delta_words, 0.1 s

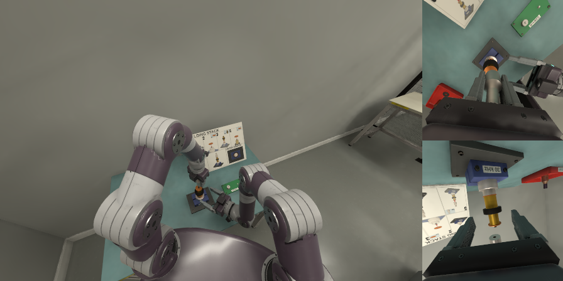R -19 750 330, -79 25 56, -58 0 -82, 80. L -59 665 368, 1 100 1, 81 -1 -59, 33. Base. Camera 886, 0 70 71, 100 0 0

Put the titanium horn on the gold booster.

R right 0 tipaway 0 L left 8 down 12 near 3 tipnear 1 ccw 2 close 10 B500500500
